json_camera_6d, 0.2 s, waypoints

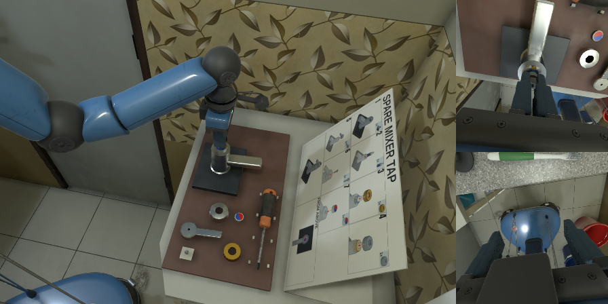R -147 378 517, -3 60 80, -16 78 -60, 94. L -18 -30 834, -3 60 80, -20 78 -59, 10. Base. Camera 786, 3 -60 -80
{"right": {"position": [-0.147, 0.378, 0.517], "rotation": [0.987, 0.144, -0.073, -0.159, 0.784, -0.600], "gripper": 0.094}, "left": {"position": [-0.018, -0.030, 0.834], "rotation": [0.980, 0.174, -0.099, -0.198, 0.781, -0.592], "gripper": 0.010}, "base": [0.000, 0.000, 0.000]}

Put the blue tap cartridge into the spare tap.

{"right": {"position": [-0.148, 0.379, 0.517], "rotation": [0.987, 0.144, -0.074, -0.159, 0.785, -0.599], "gripper": 0.094}, "left": {"position": [-0.018, -0.031, 0.832], "rotation": [0.979, 0.177, -0.102, -0.203, 0.779, -0.593], "gripper": 0.036}, "base": [0.000, 0.000, 0.000]}
